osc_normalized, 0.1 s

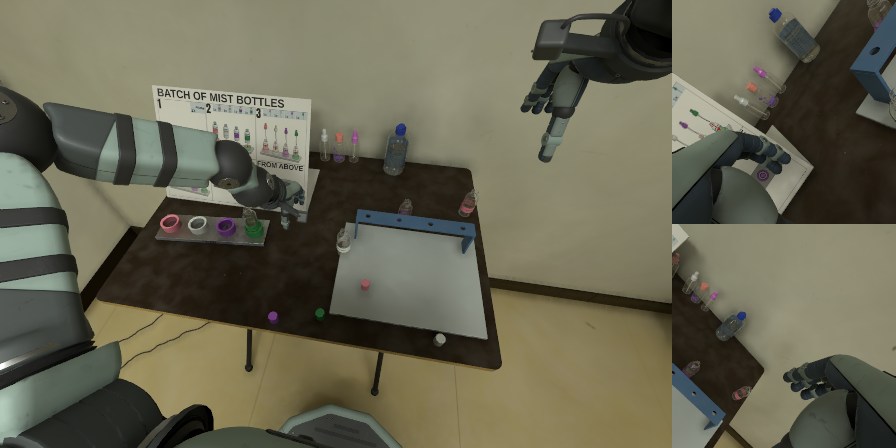R 485 -150 439, 0 0 -100, 100 0 0, 81, tips 13 -10 103, 18 89 104, 3 90 105, -11 90 102. L 537 214 123, 1 1 -100, -100 6 -1, 65, tips 13 0 105, 20 -78 105, 5 -78 105, -8 -34 55. Base. Head 13 52. Camera 128 17 650, 60 14 -79, 22 -97 0

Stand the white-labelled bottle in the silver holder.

[0.000, 0.000, 0.000, 0.000, 0.000, 0.000, -1.00, 0.000, 0.000, 0.000, 0.000, 0.000, 0.000, 0.000, 0.000, 0.000, 0.000, 0.000, 0.000, -0.002, -0.163, -0.007, 0.008, 0.000, -0.047, -0.61, 0.000, 0.000, 0.000, 0.000, 0.000, 0.000, 0.000, 0.000, 0.000, 0.000, 0.000, 0.000, 0.000, 0.000, 0.000, 0.000, 0.000]
